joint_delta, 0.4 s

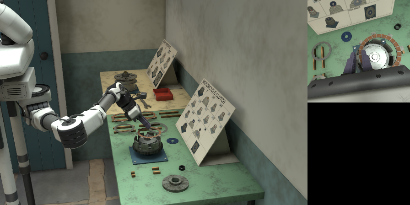R joints 69 95 -79 133 66 -79 -111, 720 -9 132, 62 0 -79, -1 -100 -1, 16. Torso joints 614. Base. Camera 483 -1480 848, 17 91 -38, 98 -18 -1

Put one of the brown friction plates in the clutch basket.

R496490464518467510524484 B500500500
